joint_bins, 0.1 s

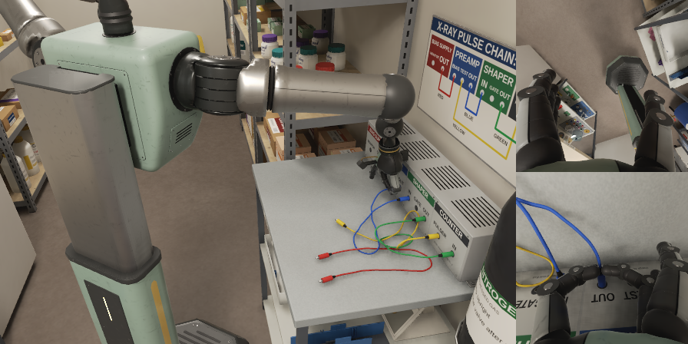R joints 77 63 -102 77 -61 -7 68, 542 -512 48, 11 -9 -99, 80 60 3, 2, tips 0 -12 129, 23 84 142, 0 7 130, -23 84 142. L joints -12 123 19 134 -69 26 -123, 373 356 327, 0 0 -100, 0 -100 0, 126, tips 0 76 145, 23 -74 147, 0 -74 147, -23 -74 147. Torso joints 804. Camera -593 -688 819, 73 42 -54, 47 -88 -4

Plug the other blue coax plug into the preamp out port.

128 128 128 128 128 128 128 45 128 127 128 128 132 125 128 129 128 128 131 125 128 128 128 128 128 128 128 255 128 128 128 128 128 128 128 128 128 128 128 128 128
